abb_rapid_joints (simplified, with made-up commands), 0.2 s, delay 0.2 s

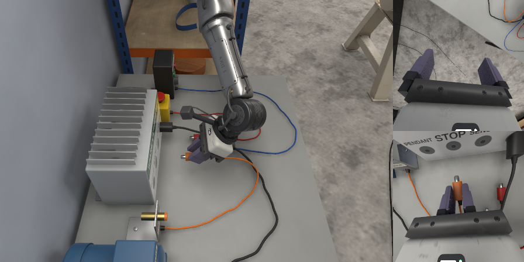R joints -28 40 -13 99 -7 -76 -61, 207 -506 967, 5 -61 -79, -100 -7 -1, 18. L joints 71 17 -80 103 -111 80 11, 479 -54 1310, 11 -30 -95, -95 -32 -1, 94. Torso joints 693. Camera 623 -511 1569, -63 1 -78, 0 100 1
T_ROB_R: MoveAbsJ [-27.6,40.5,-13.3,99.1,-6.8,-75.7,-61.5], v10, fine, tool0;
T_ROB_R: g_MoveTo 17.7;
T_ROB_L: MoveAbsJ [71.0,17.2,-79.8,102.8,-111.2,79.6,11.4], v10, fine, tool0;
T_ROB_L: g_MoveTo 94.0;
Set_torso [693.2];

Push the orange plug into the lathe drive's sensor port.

T_ROB_R: MoveAbsJ [-33.4,40.7,-11.2,96.1,-7.5,-70.9,-56.6], v150, fine, tool0;
T_ROB_R: g_MoveTo 0.0;
